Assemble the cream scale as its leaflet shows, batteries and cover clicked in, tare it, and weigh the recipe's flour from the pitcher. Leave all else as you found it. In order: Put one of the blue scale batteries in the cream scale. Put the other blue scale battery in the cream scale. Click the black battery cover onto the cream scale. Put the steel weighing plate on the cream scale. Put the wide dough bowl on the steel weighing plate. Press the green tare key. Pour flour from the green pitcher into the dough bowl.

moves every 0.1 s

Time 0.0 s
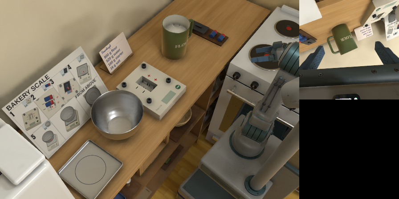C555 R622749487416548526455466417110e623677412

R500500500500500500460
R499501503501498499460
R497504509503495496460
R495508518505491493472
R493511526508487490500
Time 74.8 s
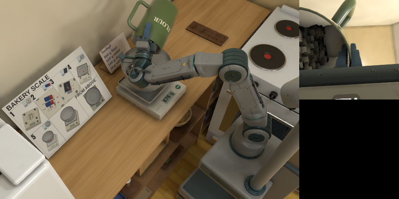C555 R499702482513468594483406470007e573688415

hold
hold
hold
hold
hold
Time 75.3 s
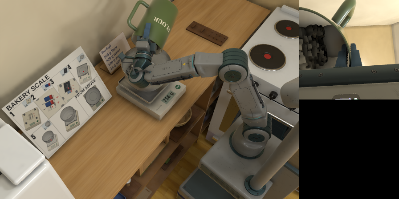C555 R499702482513468594483406470007e573688415

hold
hold
hold
hold
hold
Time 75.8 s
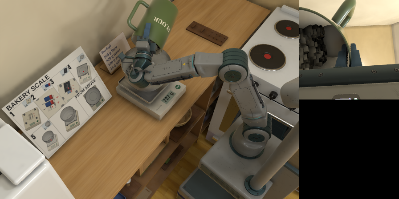C555 R499702482513468594483406470007e573688415

hold
hold
hold
hold
hold
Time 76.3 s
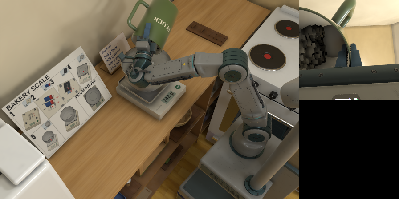C555 R499702482513468594483406470007e573688415

hold
hold
hold
hold
hold
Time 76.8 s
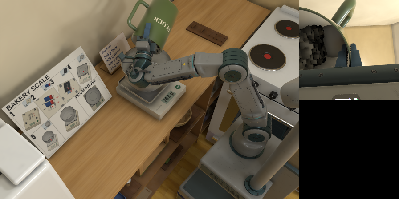C555 R499702482513468594483406470007e573688415

hold
hold
hold
hold
hold
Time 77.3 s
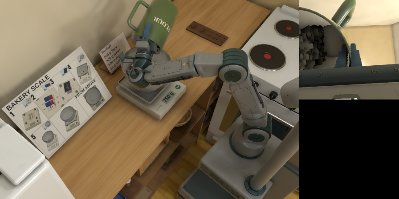C555 R499702482513468594483406470007e573688415

hold
hold
hold
hold
R496501493
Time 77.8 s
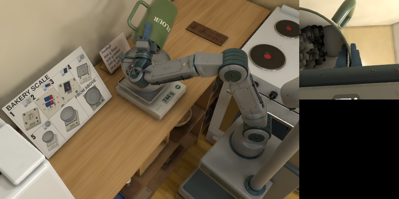C555 R499702482513468594483406470007e573688415

R494502489
R502497503
R513490521501500500500
R513492519498500501500
R503500504496500503500
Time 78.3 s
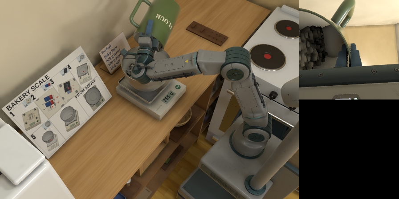C555 R501701486514472595485405474006e575687415

R499503498495500503500
R502500504496500503500
R505497506
hold
R500499499502500499500
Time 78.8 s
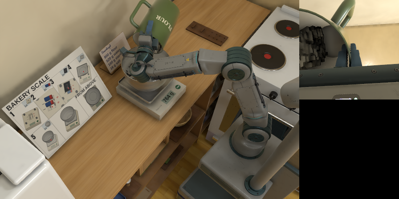C555 R501702486515479597489403481006e576687415

hold
R500498500501500500500
hold
hold
hold
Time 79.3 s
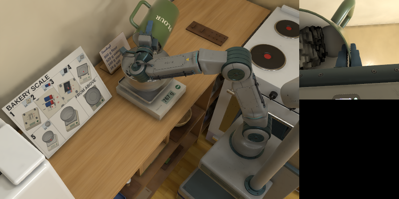C555 R501702486515480597489402482006e575687415

R493499485508500496500
R487500475513500493500
R495496490511500494500
R509490515505500498500
R513492519499500502500
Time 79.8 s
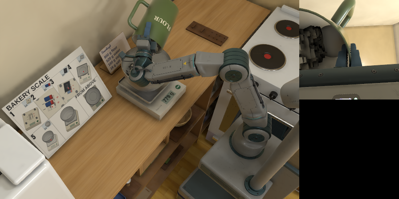C555 R499701483513470594484405472006e573687415

R504500506495500503500
R499503499495500503500
R503500503496500503500
R505498505
R502498502501500500500
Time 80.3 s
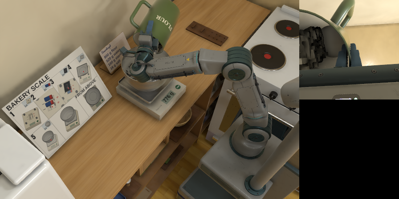C555 R501702486515480597489402482006e576686415

hold
hold
hold
hold
R500498500
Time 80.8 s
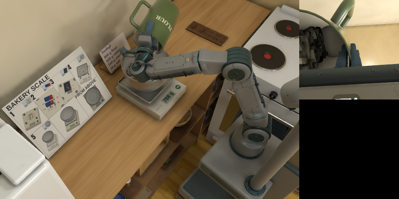C555 R501702486515480597489402482006e576686415

hold
R500498500
hold
hold
R492500485508500496500
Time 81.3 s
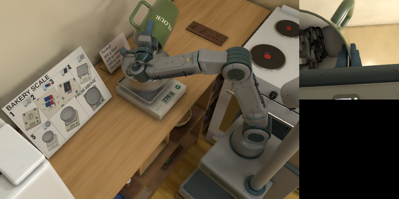C555 R501702486515480597489402481006e575687415

R487500475513500493500
R494497490511500494500
R509490514505500498500
R512492518499500502500
R504499506495500503500
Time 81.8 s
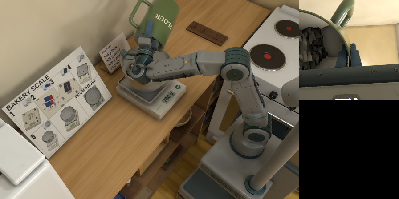C555 R501701486514472595485404474006e574687415

R499503499494500503500
R503500503496500503500
R505498505
hold
hold
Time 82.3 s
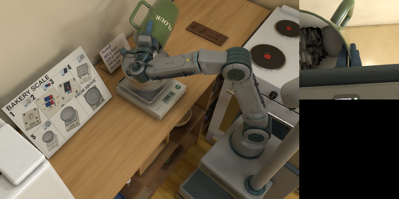C555 R501703486515480597489402481006e575687415

hold
hold
hold
hold
hold
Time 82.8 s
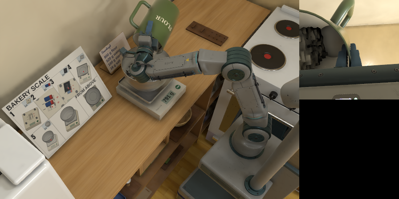C555 R501703486515480597489402481006e575687415

hold
R505499508496500503500
R509501516489500507500
R514501522486500509500
R514501522486500508500
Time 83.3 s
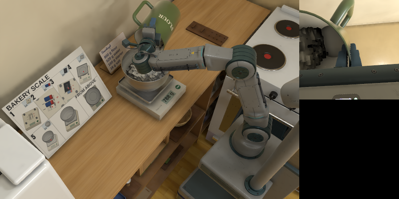C555 R505704493516499599499400499006e579685416

R513501522486500508500
R511501519488500508500
R507500512494500505500
R503498504499500501500
hold
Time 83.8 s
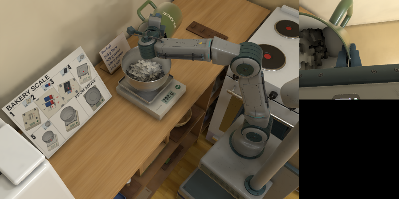C555 R508705500515517597508402516006e584683417

hold
R500498499
hold
hold
R503499504498500502500
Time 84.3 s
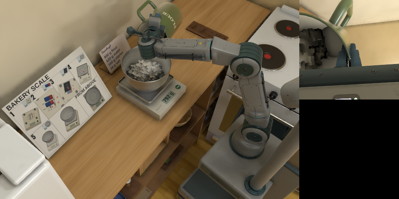C555 R508705500515517597508402516006e584683417

R506501509493500504500
R511503516488500507500
R513505521483500510500
R515506524480501512500
R517507524481503513500
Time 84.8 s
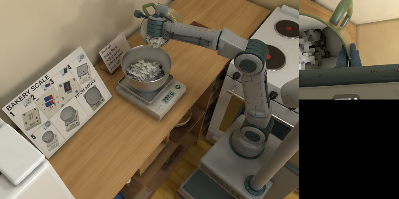C555 R514708509510548587524414545006e588682420

R521511524487508514500
R526515523492513514500
R526516520494518515500
R525515517493521516500
R525515517493523517500
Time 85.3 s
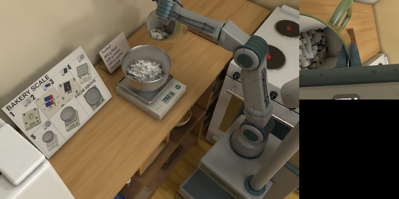C555 R527717521517566573560434546006e589683426

R526516518492523518500
R527517519492523518500
R526519518492522518500
R523522516493522518500
R521525515493523518500
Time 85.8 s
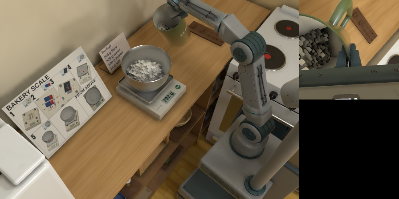C555 R540728530519583553591465522006e589686434

R518528513492523518500
R516531512492522518500
R515533510493522518500
R513533509493522518500e509505517
R510530507493520516500e509505516
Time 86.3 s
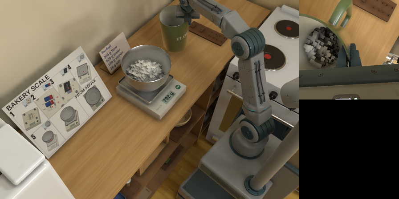C555 R548746536509594533599496485006e591689442

R508527506495516514500e506503512
R504526503498509509500
R503526501
R501523500
R500516500500500501500
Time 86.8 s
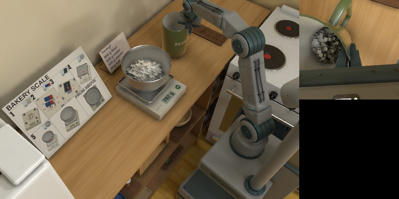C555 R550760538504596529596504474006e592690446

R500507499
R500501500
hold
hold
R500497499501500502500
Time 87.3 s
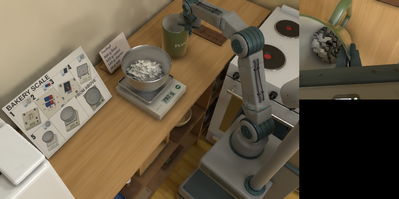C555 R550762538504596528596503474006e592690446

R500497499
R500499499500500502500
R499502500500500502500
R500503500
R500503500
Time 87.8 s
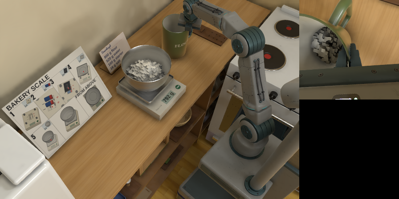C555 R550762538503596528596505474006e592690446

R499505500
R499498500
hold
hold
hold
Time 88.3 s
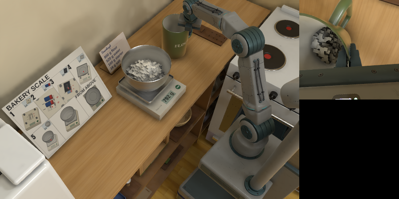C555 R550763538503596528596504473006e592690446

hold
hold
hold
R499498499501500501535
R499499500500500500500
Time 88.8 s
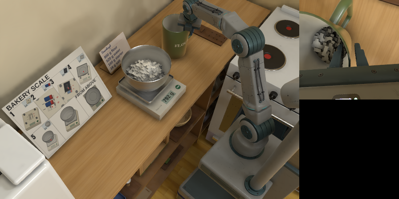C555 R550762538503596528596505474038e592690446

R500494499
R500485500
R501470500
R500460499
R501455498
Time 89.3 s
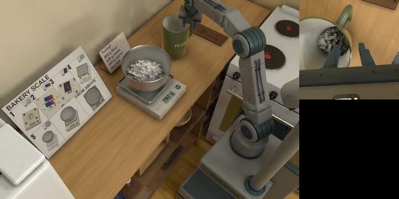C555 R550749538503596528596504474041e593690445

R503453493500500500529
R510462481
R517473467
R522484458
R523491455
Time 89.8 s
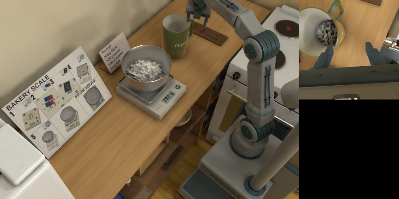C555 R557733523503596528596505474070e599683433

R522495457
R520495460
R516496469499500500500
R511497479
R505499490
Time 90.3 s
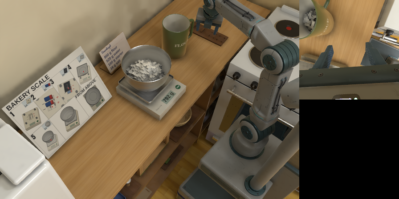C555 R565731507503596528596505474070e609678416

hold
R500500499
hold
hold
hold
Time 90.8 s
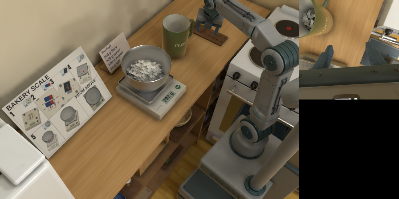C555 R565731507503596528596504474070e610678415

hold
hold
hold
hold
hold
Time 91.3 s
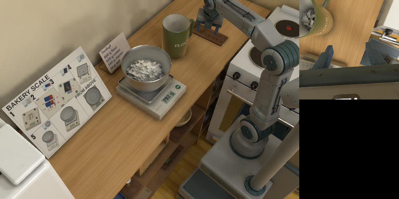C555 R565731507503596528596504474070e610678415

done
